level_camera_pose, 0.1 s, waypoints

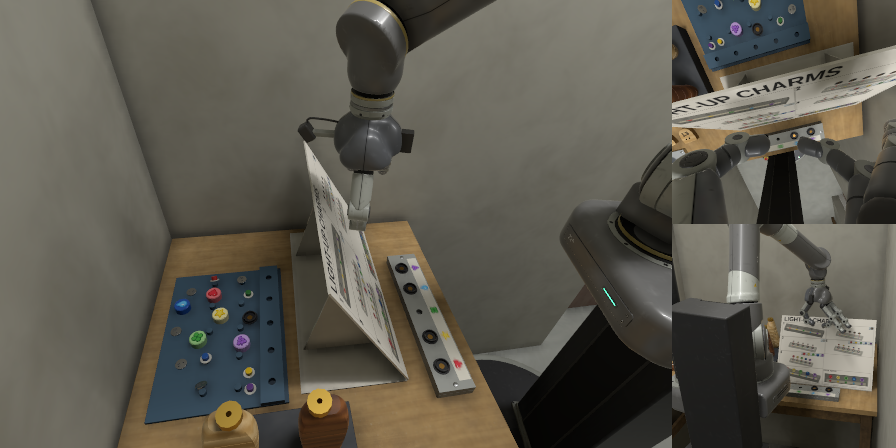R 57 378 490, 0 100 0, 15 0 99, 32, tips 0 -29 158, 30 124 157, 0 27 161, -30 125 157. Base. Camera 1451, 3 64 77, 100 -4 0
R514594373500600500515500599032t500500500i500500500m500500500r500500500 B500500500

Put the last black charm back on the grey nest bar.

R495584367500600500487500599031m500499500
